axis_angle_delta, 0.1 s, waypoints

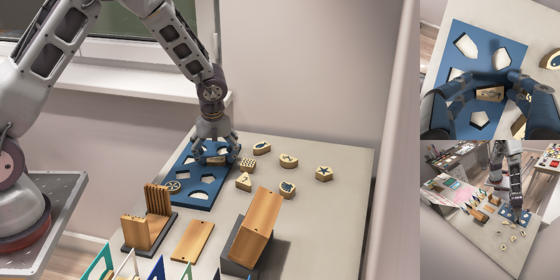R 715 358 36, -2 22 -97, 99 13 1, 63, tips 18 -39 146, 18 39 146, -18 39 147, -18 -39 147. Base. Camera 847 -755 785, -11 84 -53, 99 9 -6

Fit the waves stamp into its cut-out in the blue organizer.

position: 0.0 0.0 1.5; rotation: 0.00 0.03 -1.00 0.5; gripper: 6.0; thumb: 0.0 0.2 0.0; index: 0.0 -0.2 0.0; middle: 0.0 -0.2 0.0; ring: 0.0 0.2 0.0
base: 0.0 0.0 0.0
